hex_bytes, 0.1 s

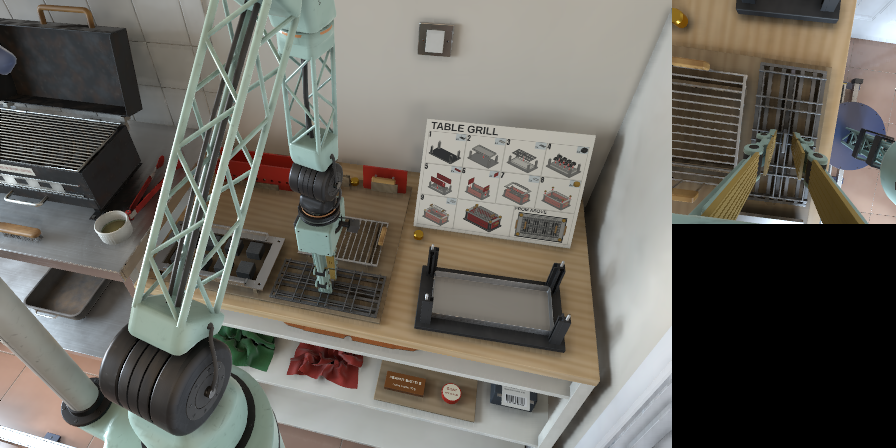R -75 1011 773, 0 100 0, -26 0 -96, 30. Base. Camera 1054, -4 72 69, 100 5 0

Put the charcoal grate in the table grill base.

800800800800800800FF4800800800
